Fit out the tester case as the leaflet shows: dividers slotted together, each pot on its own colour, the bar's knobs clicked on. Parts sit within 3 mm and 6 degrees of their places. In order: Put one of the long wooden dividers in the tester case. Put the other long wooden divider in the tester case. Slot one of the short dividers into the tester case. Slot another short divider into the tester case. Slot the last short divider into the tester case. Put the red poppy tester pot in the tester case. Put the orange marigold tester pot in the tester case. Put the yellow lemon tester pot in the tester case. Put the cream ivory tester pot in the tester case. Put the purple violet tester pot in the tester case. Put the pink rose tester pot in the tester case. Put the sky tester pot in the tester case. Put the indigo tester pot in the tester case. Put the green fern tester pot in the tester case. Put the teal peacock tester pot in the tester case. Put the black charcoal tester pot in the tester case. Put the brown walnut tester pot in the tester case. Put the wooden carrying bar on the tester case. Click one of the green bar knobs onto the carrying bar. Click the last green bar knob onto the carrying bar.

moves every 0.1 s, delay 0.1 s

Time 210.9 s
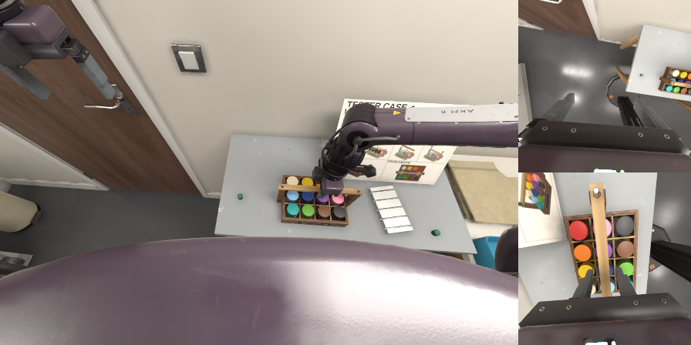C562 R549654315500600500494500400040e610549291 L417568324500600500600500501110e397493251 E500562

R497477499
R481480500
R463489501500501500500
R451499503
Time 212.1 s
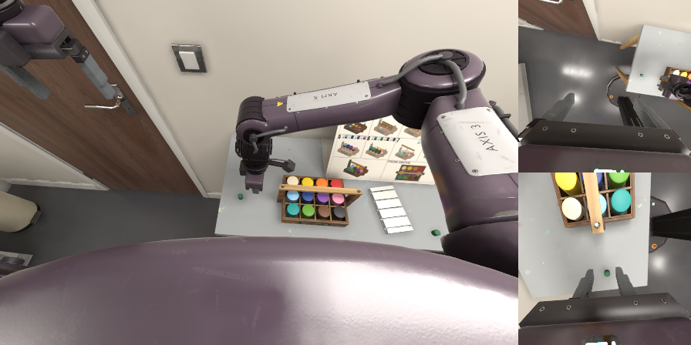C562 R496653318500600500489500401040e566555312 L417568324500600500600500501110e397493250 E500562

R466528502500501500500
R481528501
R495521499
R502512499501500501500
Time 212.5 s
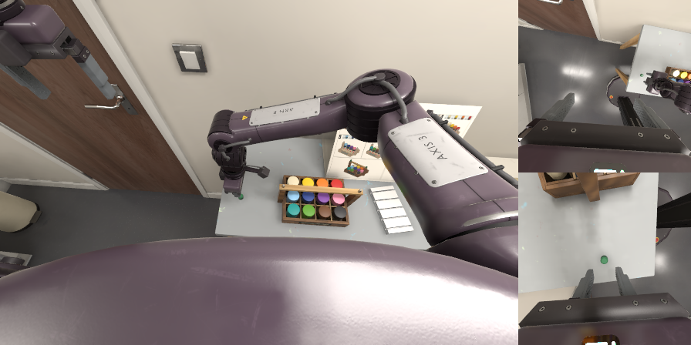C562 R483664318501600499488499401040e549562311 L418568324500600500600500501110e398493250 E500562

R503505499
R501501499
R500500499
hold
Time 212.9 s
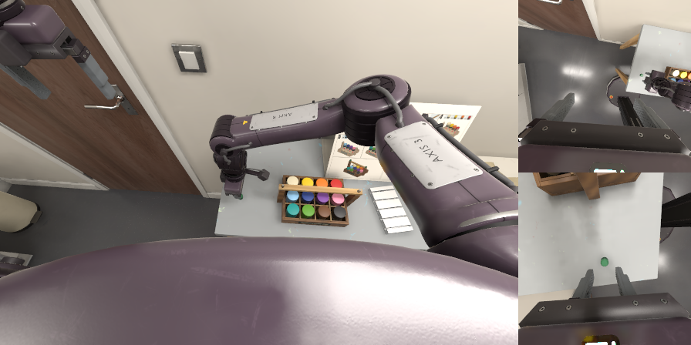C562 R483667318500600500488500401040e548564311 L418568324500600500600500501110e397493250 E500562

hold
hold
R502499499
R503499499
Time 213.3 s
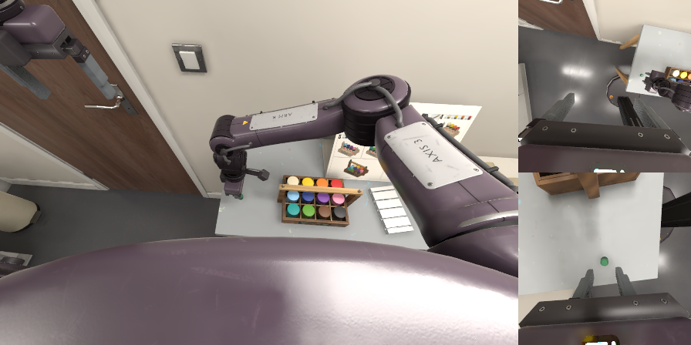C562 R483667318500600500488500401040e549564310 L418568324500600500600500501110e398493250 E500562

R503499499
hold
hold
R501509499
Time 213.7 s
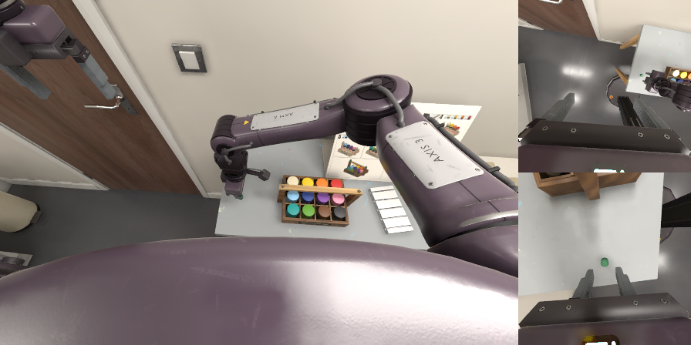C562 R484666318500600500488500401040e549564311 L418568324500600500600500501110e397493250 E500562

R501520499
R500526498
R500527499
R501524499
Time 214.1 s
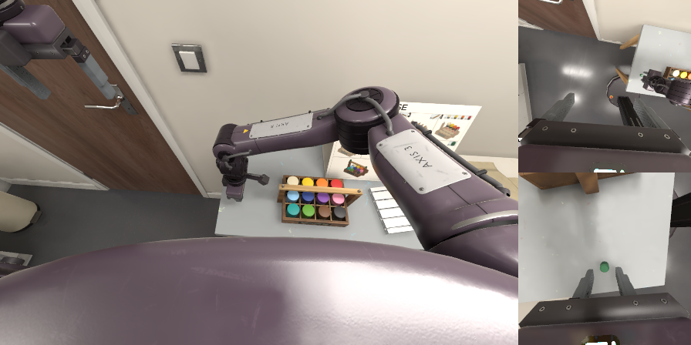C562 R483676318500600499488499401040e547568309 L418568324500600500600500501110e398493250 E500562

R501518499
R501508499
R501501499
hold
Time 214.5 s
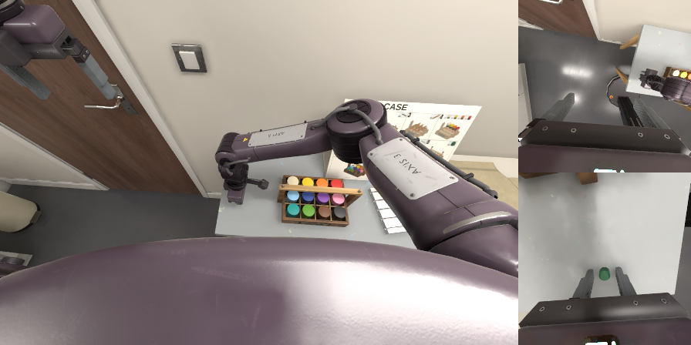C562 R483682318500600500488500401040e545573307 L418568324500600500600500501110e398493250 E500562

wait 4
R500500499
hold
hold
hold
R501499499501500500460
hold
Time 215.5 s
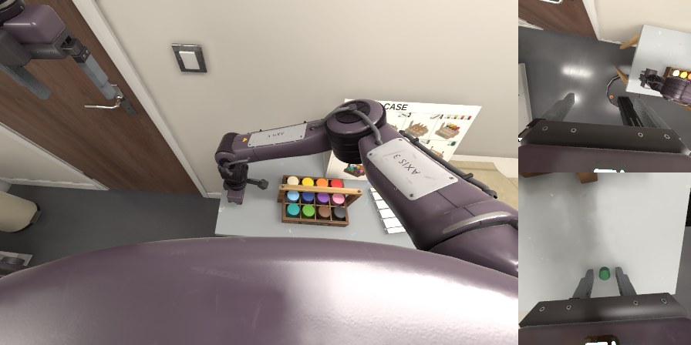C562 R483682319500600500488500401040e545573307 L418568324500600500600500501110e398493250 E500562

R502499499
hold
R501499499
hold
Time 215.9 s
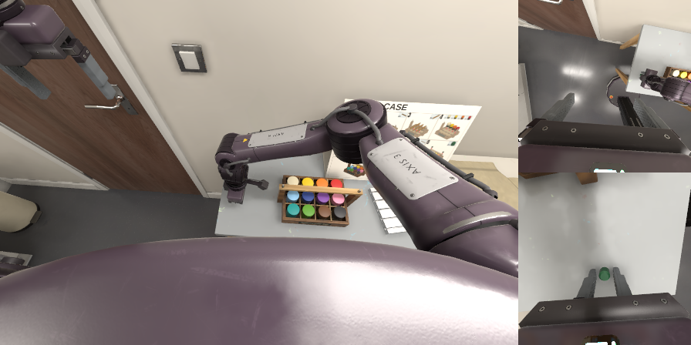C562 R483682319500600500488500401023e545573307 L418568324500600500600500501110e398493250 E500562

hold
hold
R501494499e498493502
R502484499e502488504
R506472498
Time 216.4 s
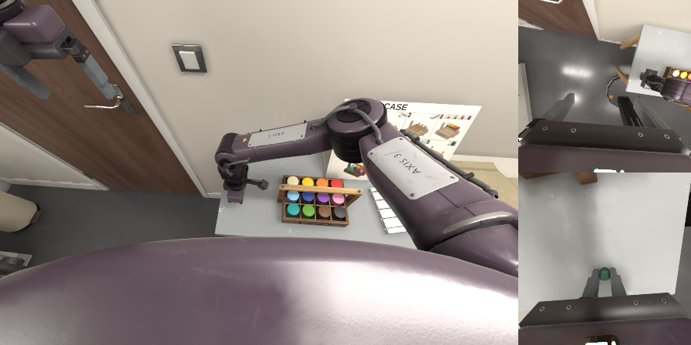C562 R483681319500600501488501401019e545572308 L418568324500600500600500501110e398493250 E500562

R512463498499499500500
R521460497
R530463496500499500500
R536466496500498500500
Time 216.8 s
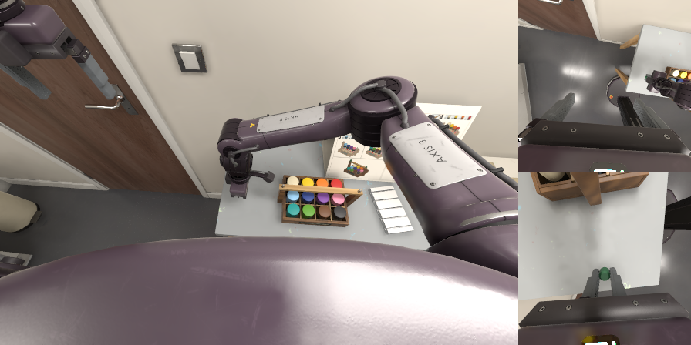C562 R488667318500600500489500401019e554563311 L418568324500600500600500501110e398493250 E500562

R538468496500498500500e539476500
R538468496500498500500e538475497
R537468496e537478494
R537470497499498499500e536480491
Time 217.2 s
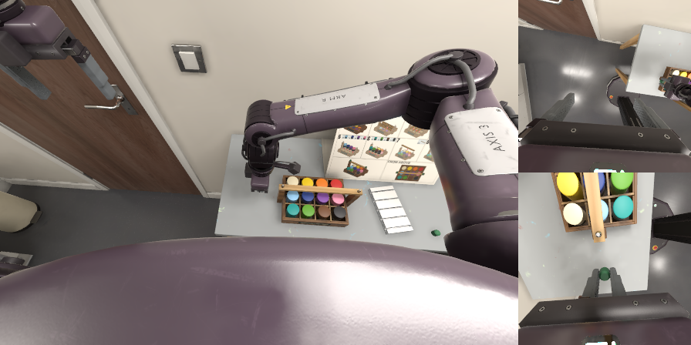C562 R504652317499600501492501400019e572553311 L418568324500600500600500501110e397493250 E500562

R537474497e535481489
R529484497500499500500e525488490
R514501497e512501495
R504510498
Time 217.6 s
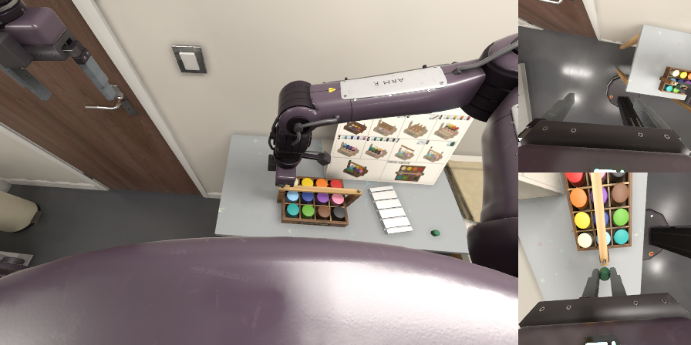C562 R519642316500600501494501400019e586546307 L417569324500600500600500501110e397493251 E500562

R501507500
R500502500
hold
hold
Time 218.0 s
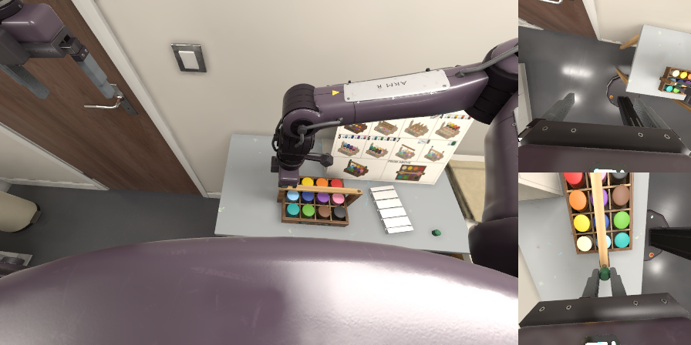C562 R520644316500600500494500400019e587546306 L417568324500600500600500501110e397493250 E500562

hold
hold
R501501500
R501503500
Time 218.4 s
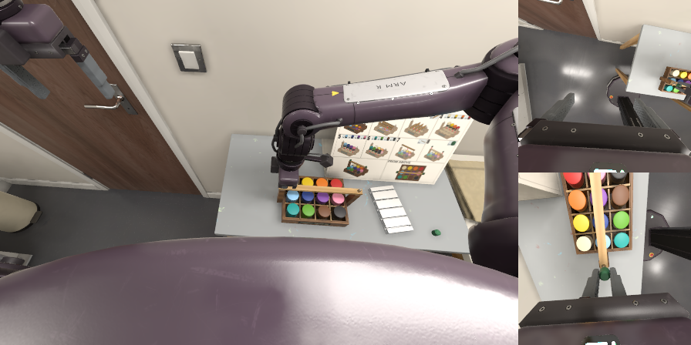C562 R520644316500600500494500400019e587547307 L417568324500600500600500501110e397493250 E500562

R501505499
R501505499
R501505499
R501505499
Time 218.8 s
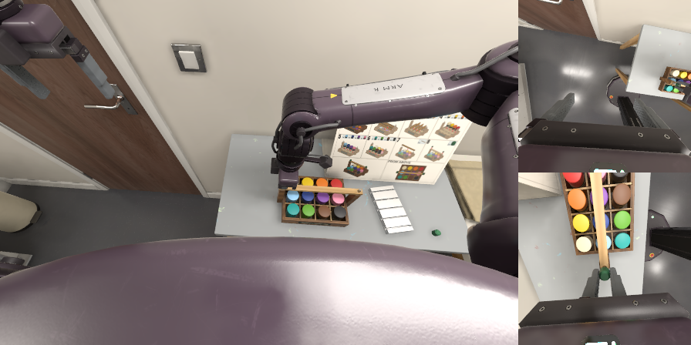C562 R520646316500600500494500400019e587548307 L417568324500600500600500501110e397493250 E500562

R501505499
R501505499
R501505499
R501505499
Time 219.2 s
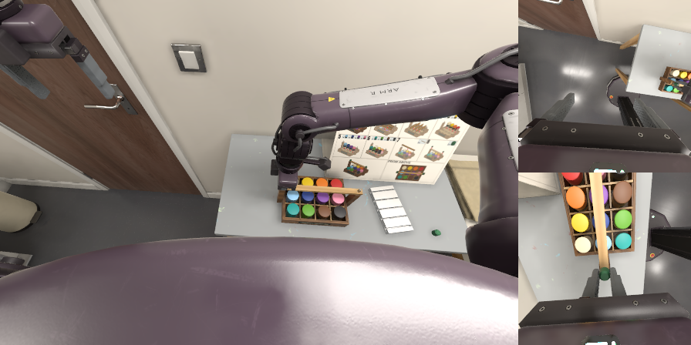C562 R520648316500600500494500400019e586549307 L417568324500600500600500501110e397493250 E500562

R501505499
R501505498
R501505498
R501507498
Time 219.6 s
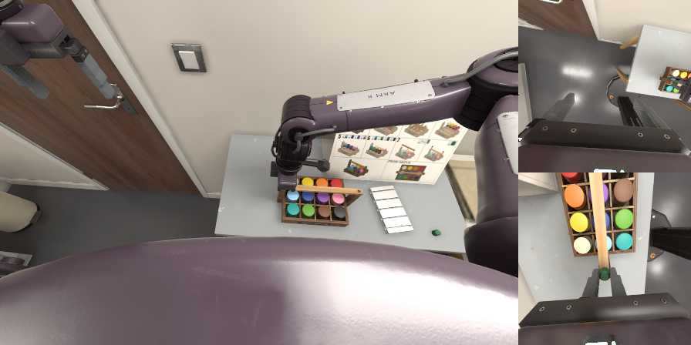C562 R520650316500600501494501400019e586550307 L417568324500600500600500501110e397493250 E500562

R501509498
R501510499499500499500
hold
R502508499500500500500
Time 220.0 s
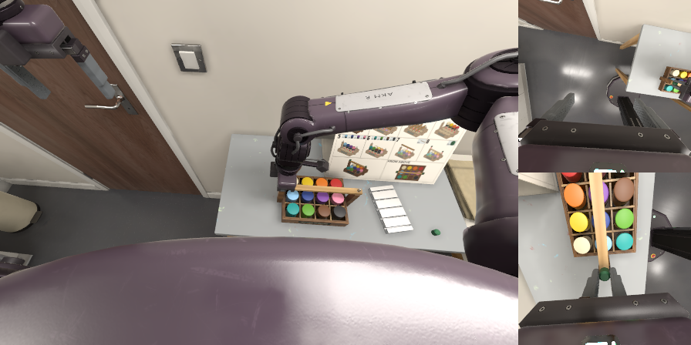C562 R519651317500600500494500400019e585551308 L417568324500600500600500501110e397493251 E500562

R502505499
R502502499
R502499499
R502497499
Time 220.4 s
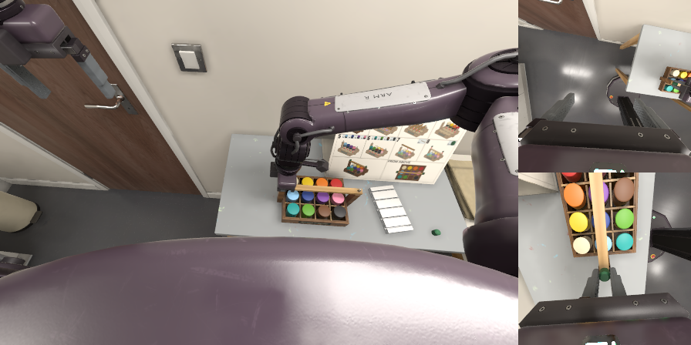C562 R520651317500600500494500400019e586551308 L417568324500600500600500501110e398493251 E500562

R501496499
R501495499
hold
hold
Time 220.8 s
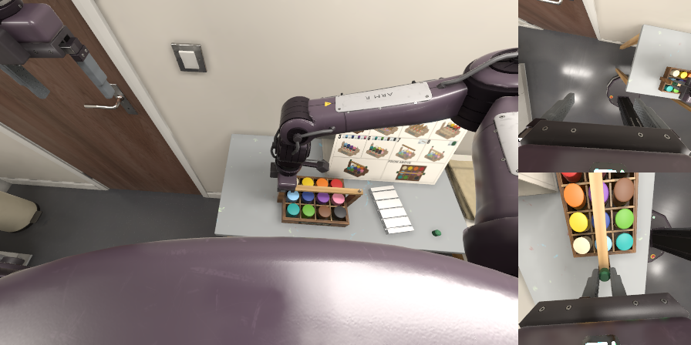C562 R520651316500600500494500400019e586551307 L417568324500600500600500501110e397493250 E500562

hold
R501499499
hold
hold
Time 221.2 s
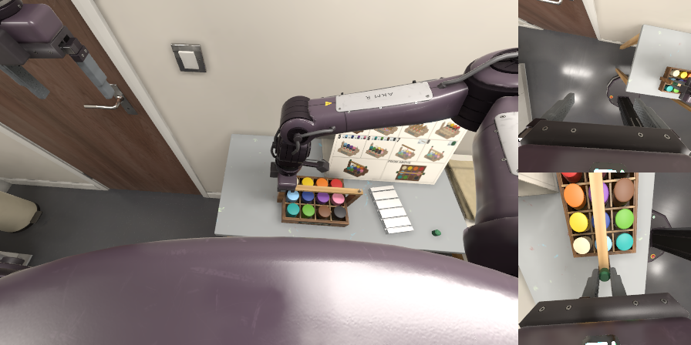C562 R520651316500600500494500400019e586551307 L417568324500600500600500501110e397493250 E500562

hold
R501498498500500500521
hold
hold
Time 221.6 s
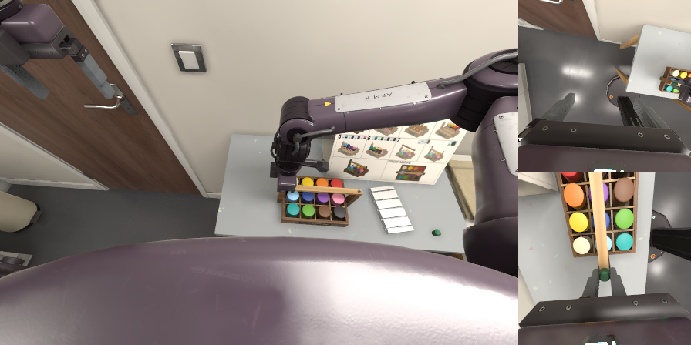C562 R520651316500600500494500400019e586551307 L417568324500600500600500501110e397493250 E500562

hold
hold
R502499499
R502498499
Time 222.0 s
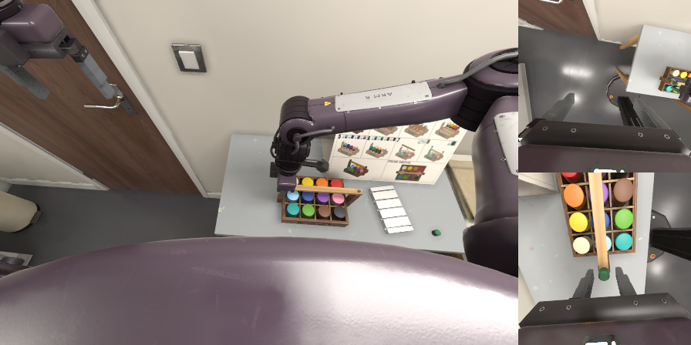C562 R520651316500600500494500400040e586551307 L417568324500600500600500501110e397493250 E500562

R501489499
R502476499
R511467497e512476494
R522466494e522468488
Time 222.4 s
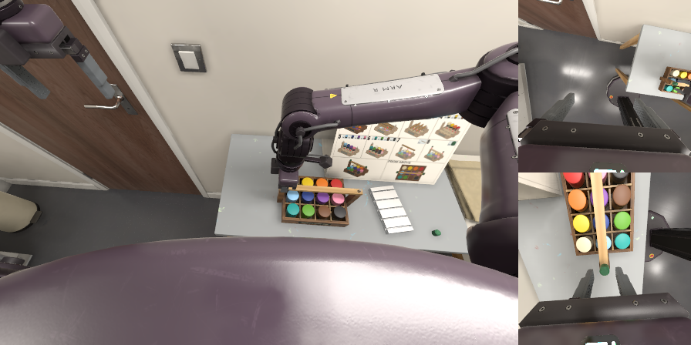C562 R520644316500600500494500400040e587548307 L417568324500600500600500501110e397493250 E500562

R536479490e531479481
R546496488499501500500e540495475
R551505488e542503470
R551507488e541504466
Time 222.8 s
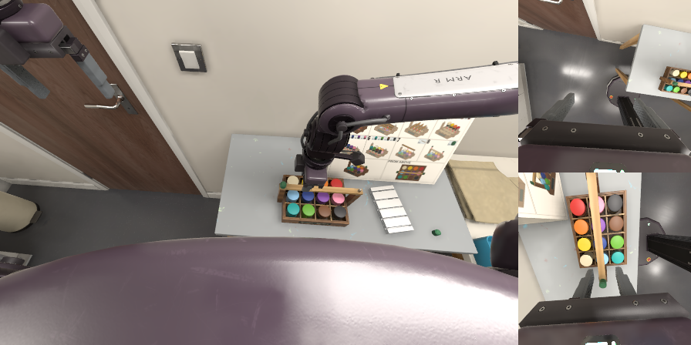C562 R537637313500600500493500400040e601539299 L417567324500600500600500501110e397493251 E500562

R551507488500501500500e538504462
R549506487e536507458
R549506487e533511454
R550507487
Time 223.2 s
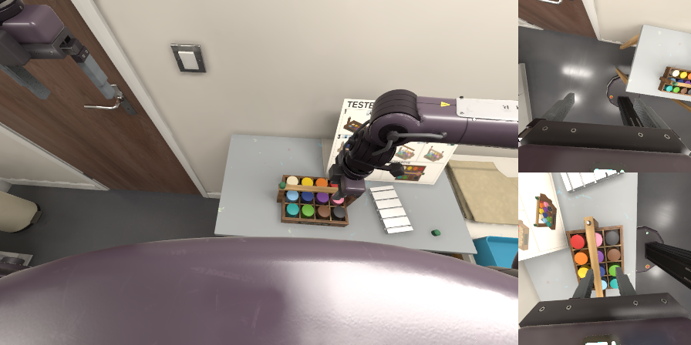C562 R559640307500600500492500400040e618542281 L417568324500600500600500501110e397493250 E500562

R550507487
R550507488500501499500
R549506488
R549506488500501500500
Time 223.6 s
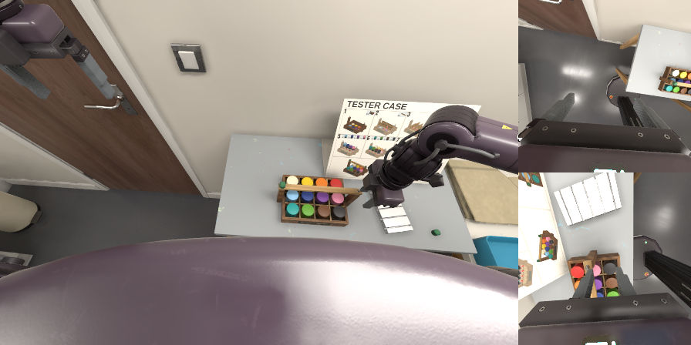C562 R581644303500600500492500400040e630547258 L417568324500600500600500501110e397493251 E500562

R549506488
R549506488
R549506488500501499500
R549507487
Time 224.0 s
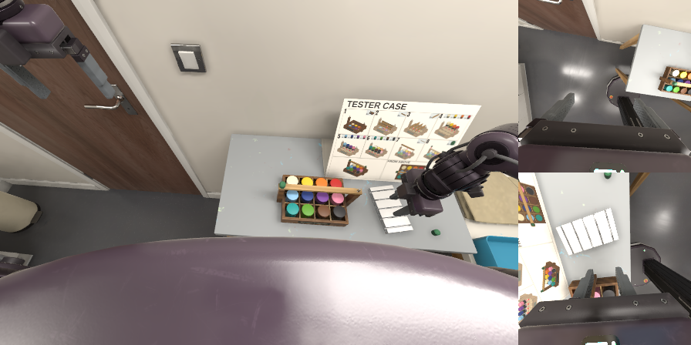C562 R604647298499600500491500400040e632552237 L417568324500600500600500501110e397493251 E500562

R549506488
R549506488
R549506488500501500500
R548506488
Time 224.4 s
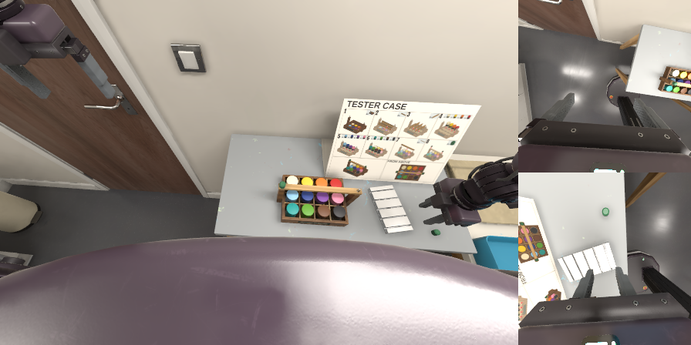C562 R626650293500600499490499401040e631553226 L417568325500600500600500501110e397493251 E500562

R548506487
R547508488501501499500
R539518490e501501507
R529527492e503502516
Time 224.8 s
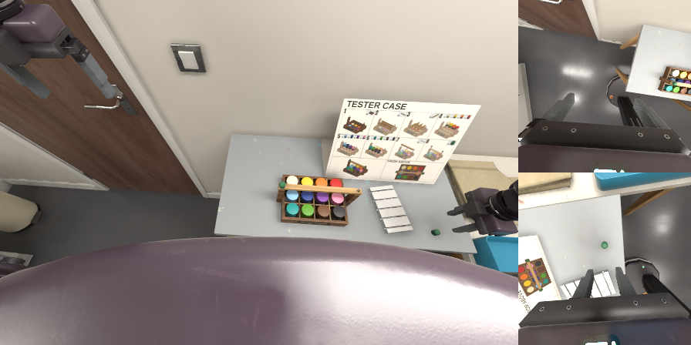C562 R647654288500600500488500401040e631552224 L417568325500600500600500501110e397493251 E500562

R516525496e503500517
R504519498
R499511499
R498504499
